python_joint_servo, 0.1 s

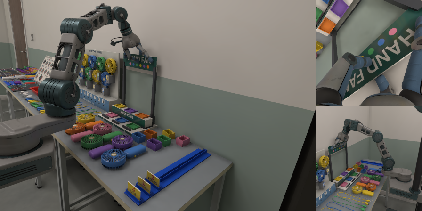R joints -12 -16 18 57 46 72 -23, 696 160 376, 51 2 -86, 86 4 51, 0, tips 0 -5 154, 117 0 144, 0 12 158, -117 0 144. Torso joints 546. Base. Camera -7 -760 464, 67 68 -30, 73 -68 7
arm.servo_j([-0.209, -0.283, 0.307, 0.998, 0.810, 1.255, -0.395])
arm.gripper.move(0.000)
arm.move_thumb(0.000, -0.005, 0.154)
arm.move_index(0.117, 0.000, 0.144)
arm.move_middle(0.000, 0.012, 0.158)
arm.move_ring(-0.117, 0.000, 0.144)
torso.move(0.546)
base.move(0.000, 0.000, 0.000)

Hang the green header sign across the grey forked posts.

arm.servo_j([-0.202, -0.292, 0.309, 1.001, 0.805, 1.254, -0.390])
arm.move_thumb(0.000, 0.003, 0.150)
arm.move_index(0.110, 0.000, 0.149)
arm.move_middle(0.000, -0.025, 0.127)
arm.move_ring(-0.110, 0.000, 0.149)
